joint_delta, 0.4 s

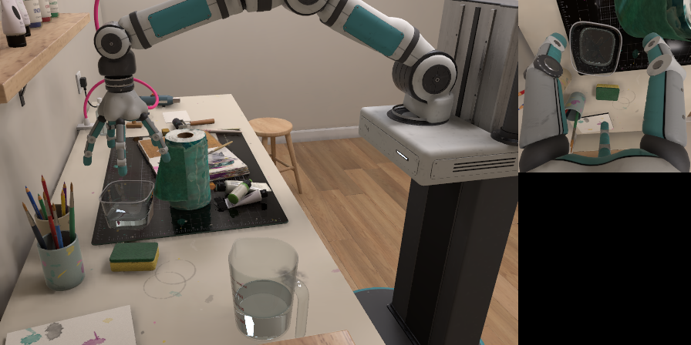R joints 3 51 58 0 71 -123, 757 -40 204, 0 0 -100, -50 87 0, 158, tips 0 -90 147, 85 -28 147, 53 73 147, -53 73 147, -85 -28 147. Torso joints 646. Camera 670 959 602, -19 -89 -42, -98 21 0

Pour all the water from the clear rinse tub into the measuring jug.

R500498498500504500500 T459
